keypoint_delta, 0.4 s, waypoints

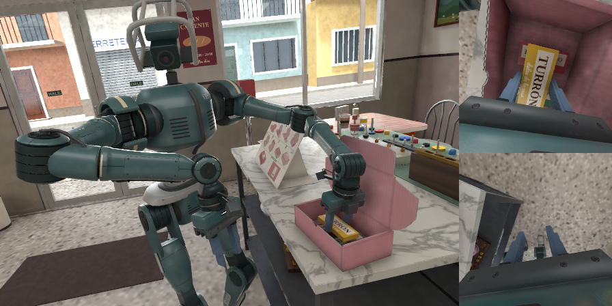R -47 403 512, 14 98 -11, -70 2 -71, 41. L 270 479 692, -6 98 20, 96 1 28, 51. Base. Camera 530, -3 30 95, 99 11 0

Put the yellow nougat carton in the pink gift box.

R500501499 L500518501497499498505499500 B500500500
